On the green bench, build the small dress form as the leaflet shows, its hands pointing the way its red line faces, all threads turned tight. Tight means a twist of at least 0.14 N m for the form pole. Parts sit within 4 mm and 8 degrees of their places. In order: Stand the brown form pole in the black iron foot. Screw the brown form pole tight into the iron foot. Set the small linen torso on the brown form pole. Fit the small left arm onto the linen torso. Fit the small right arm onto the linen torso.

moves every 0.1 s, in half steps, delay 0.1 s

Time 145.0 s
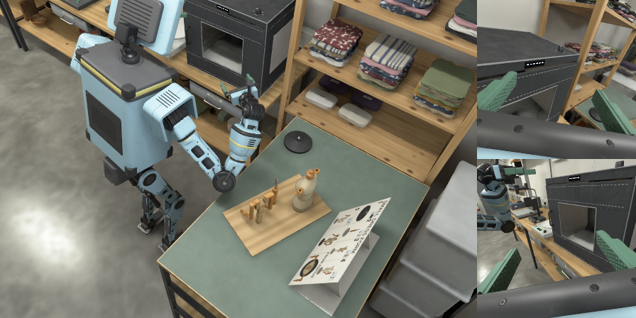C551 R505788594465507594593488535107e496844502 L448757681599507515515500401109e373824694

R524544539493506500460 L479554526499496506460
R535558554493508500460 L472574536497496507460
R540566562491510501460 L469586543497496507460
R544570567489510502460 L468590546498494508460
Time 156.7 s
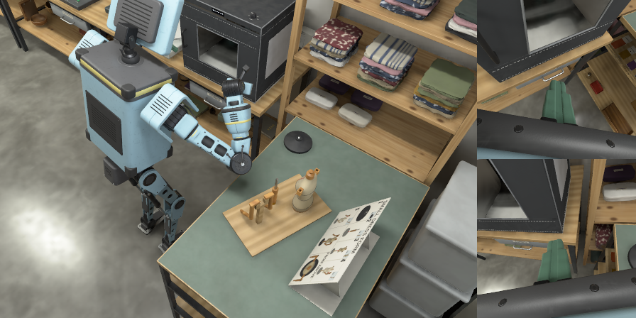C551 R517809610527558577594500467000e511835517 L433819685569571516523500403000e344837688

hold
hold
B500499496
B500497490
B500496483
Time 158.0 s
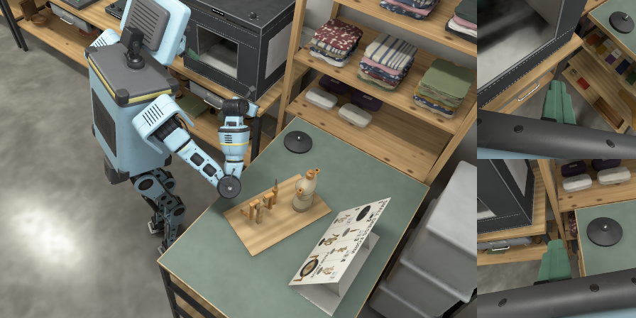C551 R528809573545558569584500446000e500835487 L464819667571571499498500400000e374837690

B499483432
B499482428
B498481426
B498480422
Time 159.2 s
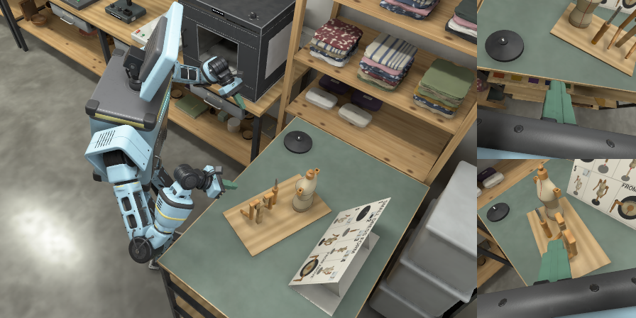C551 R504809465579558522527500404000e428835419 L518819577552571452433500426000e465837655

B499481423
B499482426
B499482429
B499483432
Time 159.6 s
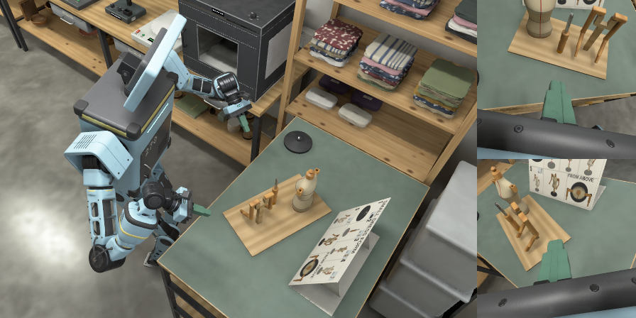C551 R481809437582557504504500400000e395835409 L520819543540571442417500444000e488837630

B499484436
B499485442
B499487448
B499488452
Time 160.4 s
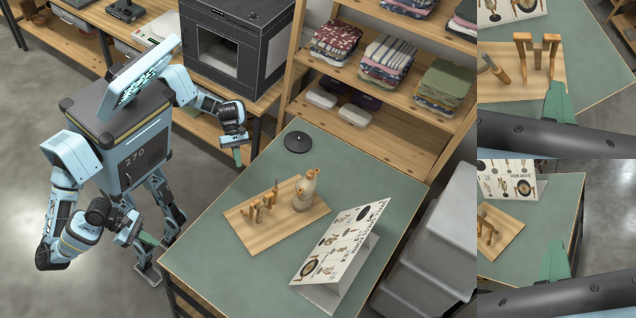C551 R441809408579557478474500404000e349835409 L511819498520571432404500472000e507837588

B500496485
B500498491
hold
hold
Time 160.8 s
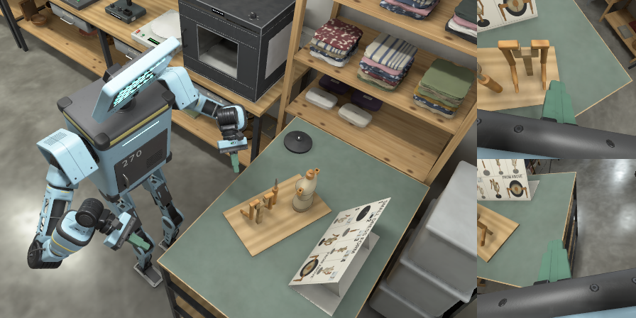C551 R435809406578557475470500405000e342835410 L509819492517571431403500475000e509837582

hold
hold
hold
E501500
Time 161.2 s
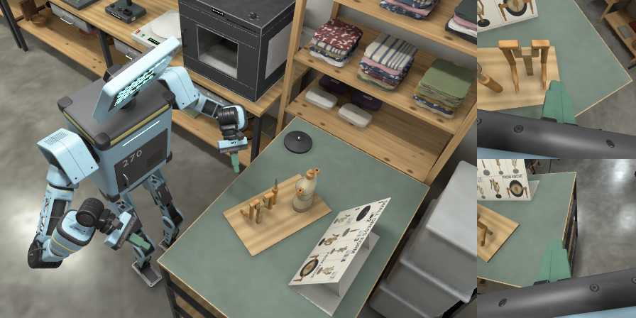C551 R435809406578558475470500405000e342835410 L509819493517571431403500475000e509837582

E515502
E544504
E578507
E607510
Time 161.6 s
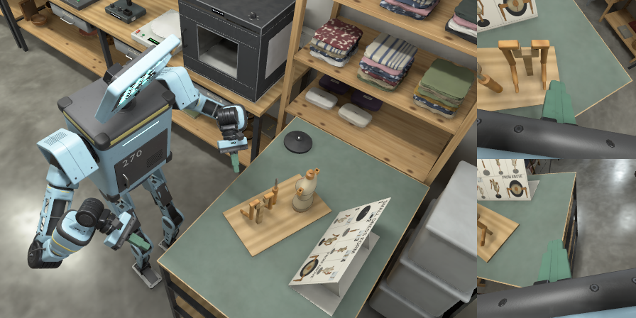C551 R435809406578558475470500405000e342835410 L509819493517571431403500475000e509837582

E621511
E618511
E597509
E563506
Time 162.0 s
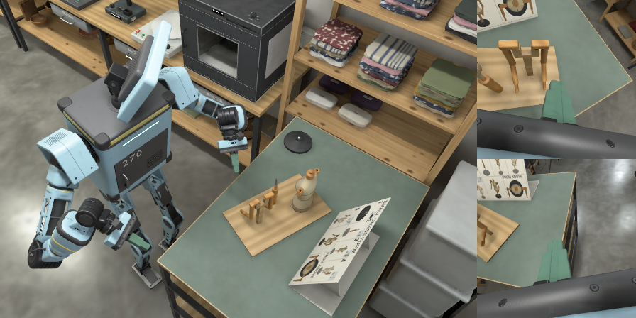C551 R435809406578558475470500405000e342835410 L509819493517571431403500475000e509837582

hold
hold
hold
hold
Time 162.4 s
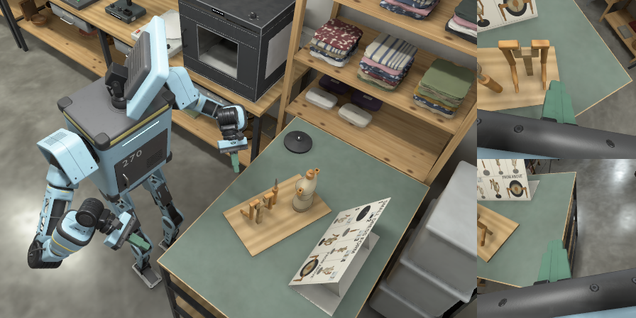C551 R435809406578558475470500405000e342835410 L509819493517571431403500475000e509837582

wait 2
L508502502504496503536
L516502501507490505500
L528504503510484510500e519476496
L538506505514478513500e528460503
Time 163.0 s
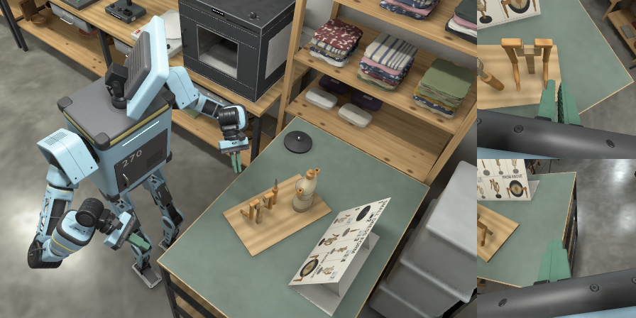C551 R435809406578558475470500405000e342835410 L510820493518573434404499472013e510836580

L544508506517474516500e534448504
L548508507519474516500e534442504
L548508507519474516500e530442504
L546506507517472518500e529442499
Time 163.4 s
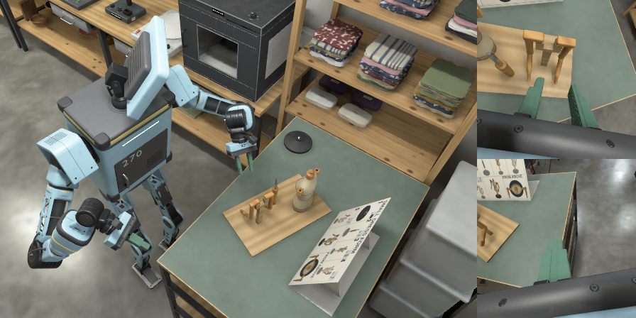C551 R435809406578558475470500405000e342834410 L520821494521582447411493455036e516826581

L545506509517472518500e525446497
L547508509519472518500e522448492
L546504507519472516500e519448487
L546506507519472516500e517450487
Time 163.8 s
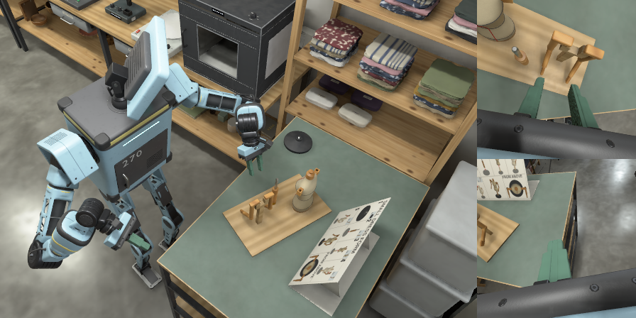C551 R435808406578558475470500405000e342835410 L530823495518591464424490436036e522814580

L544506506517472516500e515454485
L545506509517472516500e514454482
L543506508519474516500e512454478
L542504506519474518500e509456473
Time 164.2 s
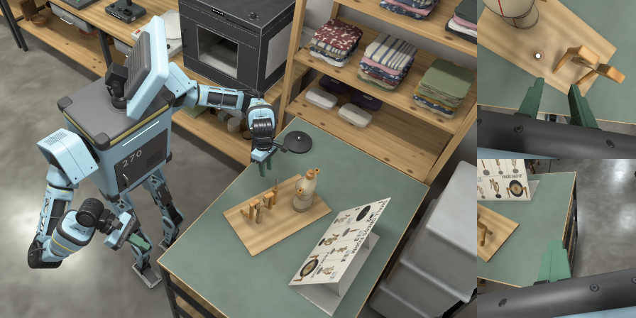C551 R435809406578558475470500405000e342835410 L540824496513597481441492420036e525803576

L542504506517474516500e508462471
L538502505516476513500e506468471
L527504505512482510500e503478476
L518500503507488505500e501482484
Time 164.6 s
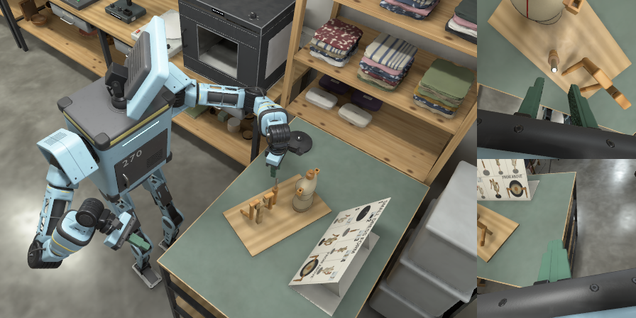C551 R435809406578558475470500405000e342835410 L548825497503600496458498409036e527795570

L508500502504494503500
hold
hold
hold
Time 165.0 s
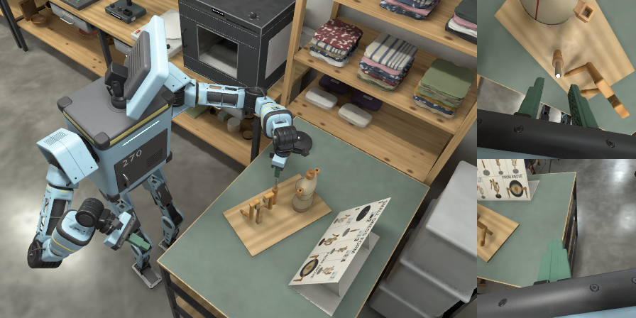C551 R435809406578558475470500405000e342834411 L551826498500600500463500407036e527792567

L500514498e501498506
L498532498e500498510
L498554498e500510510
L498564498
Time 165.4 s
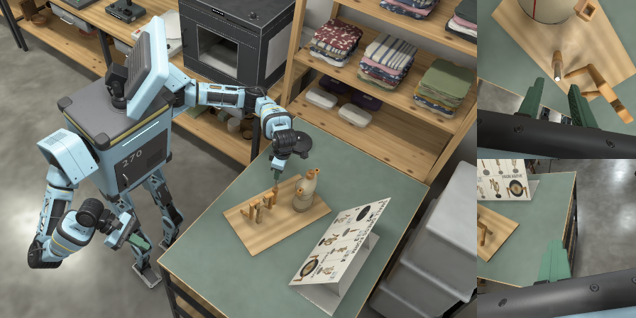C551 R435809406578558475470500405000e342835410 L551830497500600500463500407036e527792568

L498574498
L500566498
L500562500
L500552500
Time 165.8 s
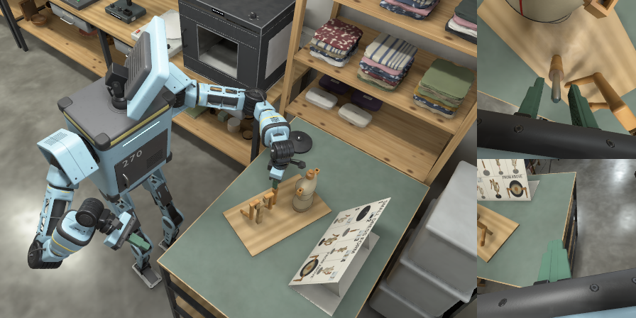C551 R435808406578558475470500405000e342835410 L550846497500600500463500407036e527798570

L500536500
L498520500
L498508500
hold
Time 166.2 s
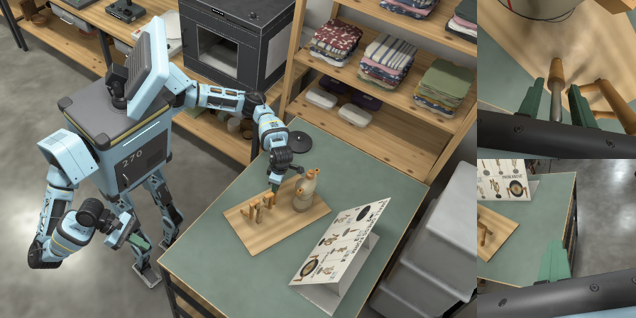C551 R435808406578558475470500405000e342835410 L550852497500600500463500407036e526801570

hold
L502500500500500500464
hold
L500500500
hold
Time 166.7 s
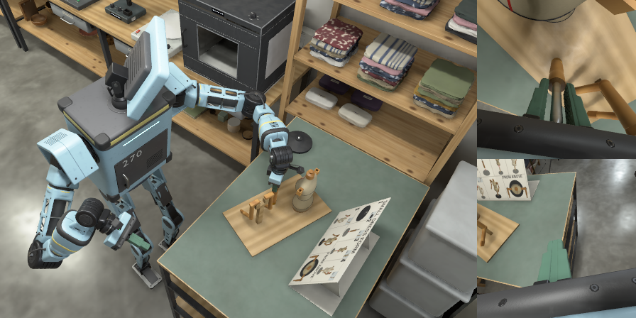C551 R435809406578558475470500405000e342835410 L551852497500600500463500407016e526801570

hold
hold
L500498500
L500488500
L500474500
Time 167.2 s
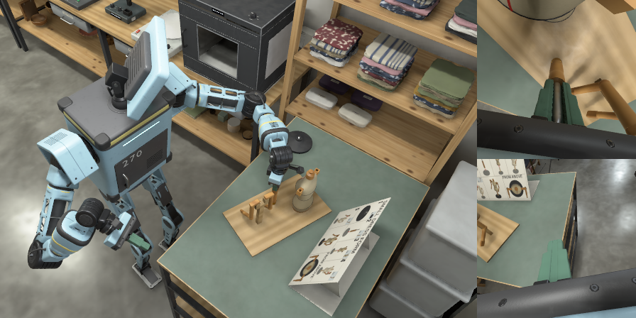C551 R435809406578558475470500405000e342835410 L550852497500600500463500407011e526801570

L501458504498498500500
L504448511500494500500
L510450524500486500500
L515464539500480500500
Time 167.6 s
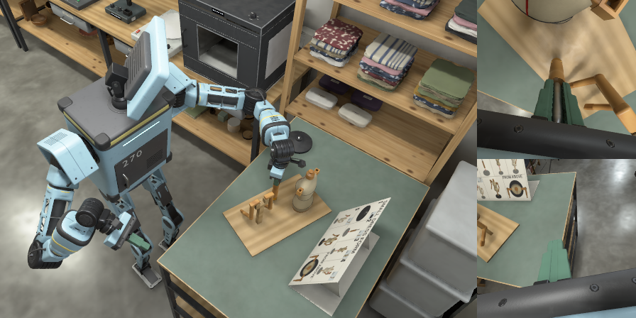C551 R435808406578557475470500405000e342835410 L551843499500600500466500406011e527798571

L520480553500472500500
L523492561500466500500
L524498566500464500500
L526496566500464500500
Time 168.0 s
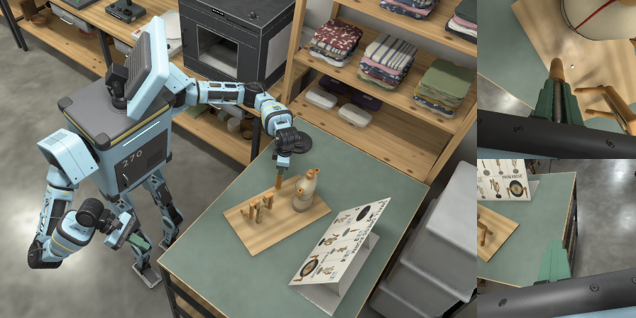C551 R435809406578558475470500405000e342835410 L556839511500600499488499401011e526796580

L526496566502464500500
L526498566502464500500
L526500566500464500500
L526498566500462500500
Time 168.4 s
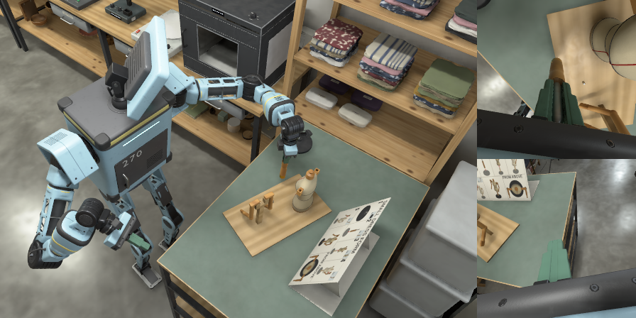C551 R435809406578558475470500405000e342835410 L562839525500600500516500401011e524795590

L526496566500462500500
L524496566500464500500
L526498568500464500500
L526498566500464500500
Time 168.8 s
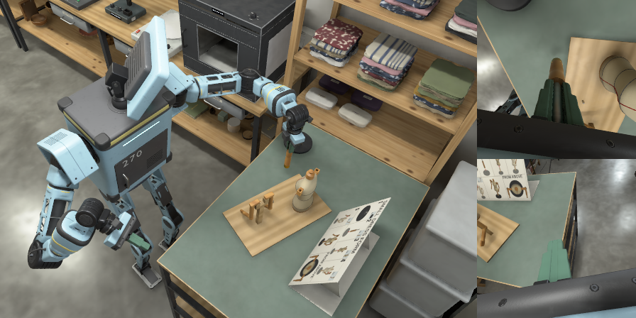C551 R435809406578558475470500405000e342835410 L568838539500600500543500410011e522794599

L526498564500464500500
L526498566500464498500
L526498566500464498500
L526498566500464500500
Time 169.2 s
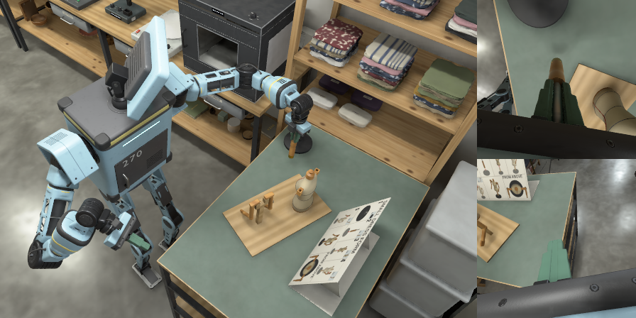C551 R435809406578558475470500405000e342835410 L574838554501600500566499425011e519792606

L524498566500464500500
L524496566502464500500
L526496566500464500500
L526496566500464500500
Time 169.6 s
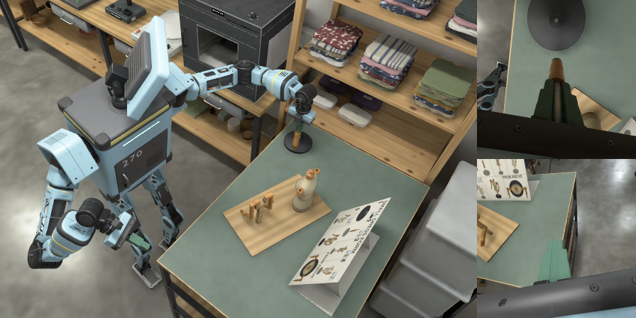C551 R435809406578558475470500405000e342835410 L580838568500600500584500446011e516791610

L526498568500464500500
L526498566500464498500
L525498562500466498500
L520498555502470500500
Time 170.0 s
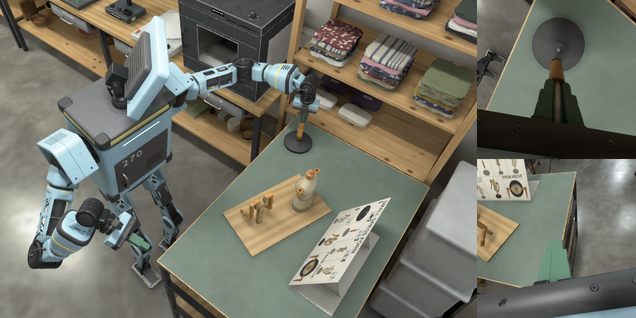C551 R435809406578558475470500405000e342835410 L586837583501600499596499471011e515791612

L514498541502478500500
L511498527500484500500
L506498513
hold
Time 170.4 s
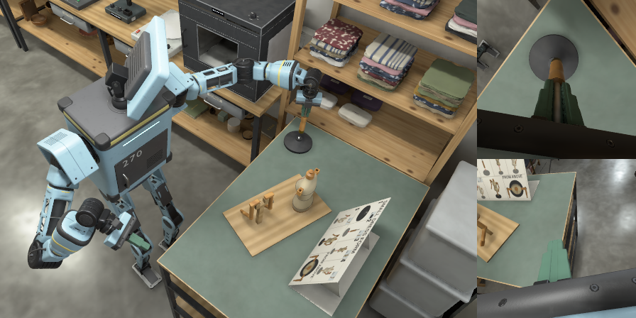C551 R435809406578558475470500405000e342835410 L590837591500600500599500486011e516790612

hold
L497500493
L494502489
L490506486
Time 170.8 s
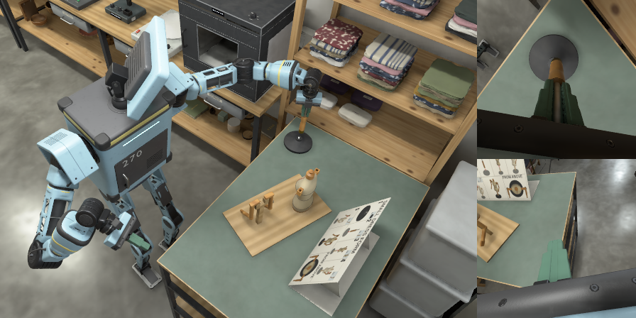C551 R435809406578558475470500405000e342835410 L589837590500600500599500486011e516790612

L490510486
L496512491
L498516498
L498516500
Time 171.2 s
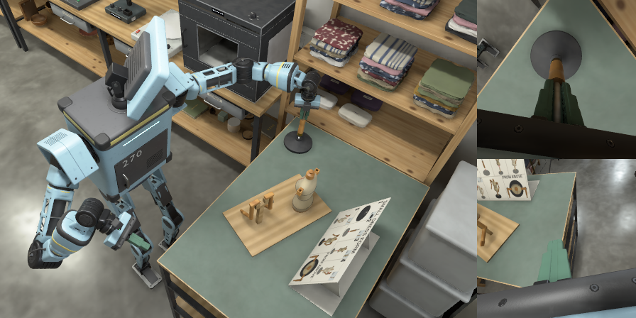C551 R435809406578558475470500405000e342835410 L588840588500600500599500486011e515791613

L500512500
L500508500
L500508500
hold
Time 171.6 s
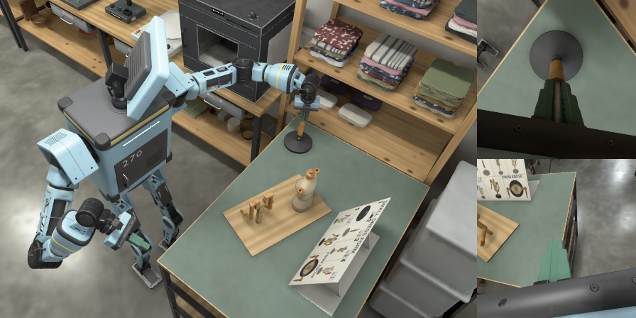C551 R435809406578558475470500405000e342835410 L588842588500600500599500486011e515791613

hold
hold
L500506500
L500512500502506498500
L500508500502544498500e502494500
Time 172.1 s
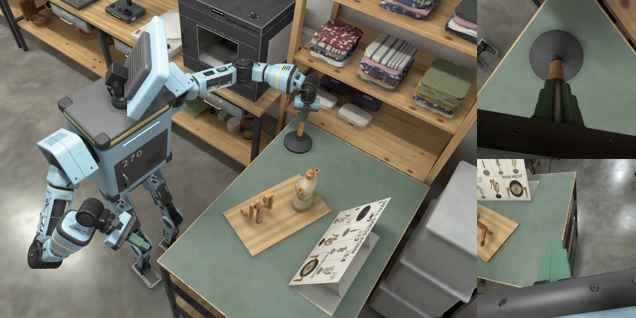C551 R435809406578558475470500405000e342835410 L588843588500600499599500486011e515792613

L502502502502584500500
L500500502500602500500
L500500502500602498500
L500500500502604500500
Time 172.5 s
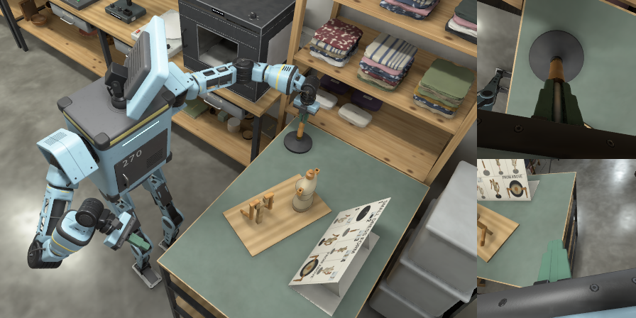C551 R435809406578558475470500405000e342834410 L588844587500600500578500438011e515791613

L500500500502606500500
L500500502500606498500
L500500502500604500500
L500500502500604500500
